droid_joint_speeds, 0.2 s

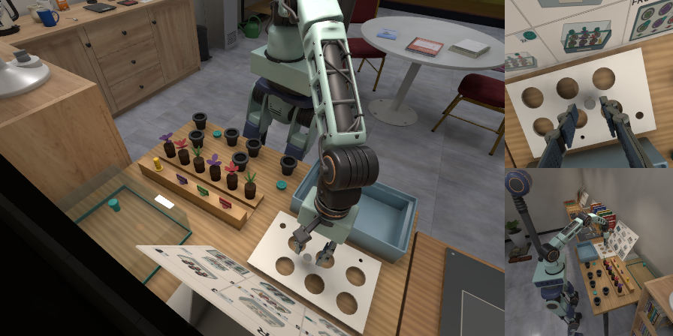R joints -37 67 13 58 -16 55 42, 514 450 83, 3 1 -100, 15 -99 0, 42. Torso joints 442. Camera 812 505 644, -53 -43 -73, -65 76 3

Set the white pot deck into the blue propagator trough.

[0.00, 0.01, 0.00, -0.01, 0.00, 0.01, 0.00, 0.70, 0.000]
